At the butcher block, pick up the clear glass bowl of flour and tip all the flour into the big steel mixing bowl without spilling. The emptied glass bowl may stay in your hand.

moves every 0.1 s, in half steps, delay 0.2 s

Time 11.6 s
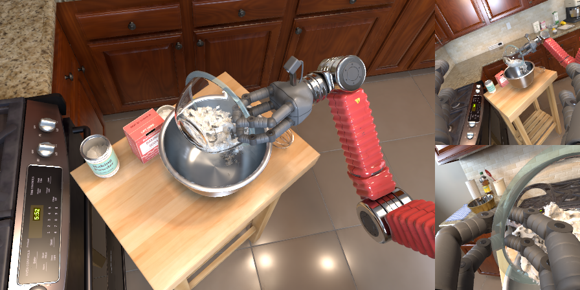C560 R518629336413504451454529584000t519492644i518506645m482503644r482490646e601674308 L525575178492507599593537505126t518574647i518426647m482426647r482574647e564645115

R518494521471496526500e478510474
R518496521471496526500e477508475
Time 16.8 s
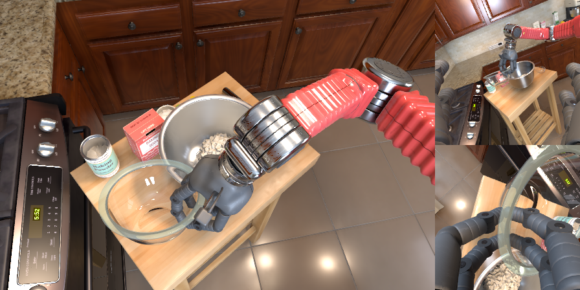C560 R495637296454588490420463547000t518492644i518506645m482506646r482491646e581619350 L525575178492507599593537505126t518574647i518426647m482426647r482574647e564645115

R502500503526488512500
R503498501518492510500
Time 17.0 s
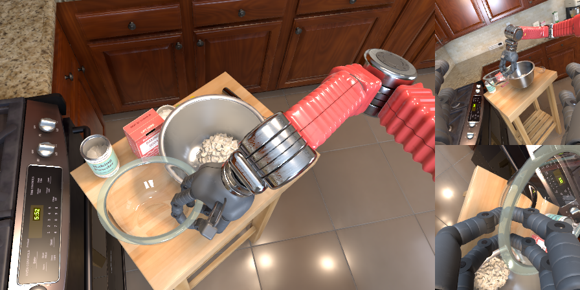C560 R495638297451587499419455538000t518492644i518506645m482506646r482491646e580615351 L525575178492507599593537505126t518574647i518426647m482426647r482574647e564645115

R503498501512494507500
hold
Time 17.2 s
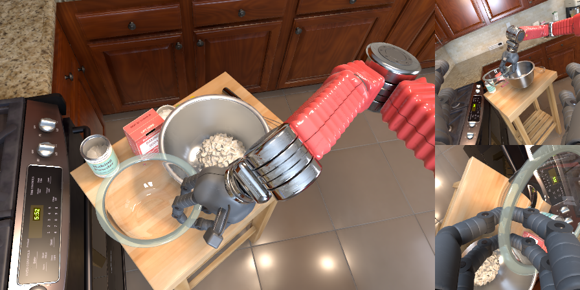C560 R495638297448585504420449531000t519492644i518506645m482506646r482491646e580612351 L525575178492507599593537505126t518574647i518426647m482426647r482574647e564645115

R503494501502500503500
hold
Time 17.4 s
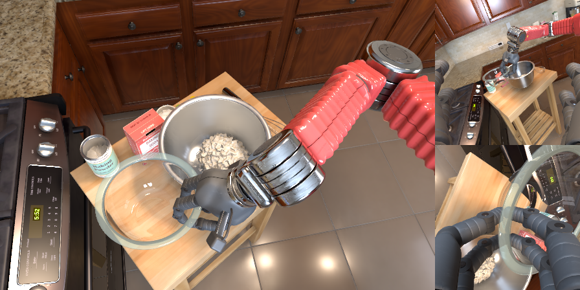C560 R495638298447584506420447528000t519492644i518506645m482506646r482491646e581611352 L525575178492507599593537505126t518574647i518426647m482426647r482574647e564645115

hold
hold
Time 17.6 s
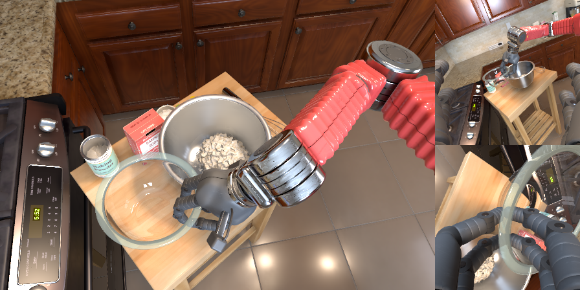C560 R495638298446584506420447528000t519492644i518506645m482506646r482491646e581611352 L525575178492507599593537505126t518574647i518426647m482426647r482574647e564645115

hold
hold
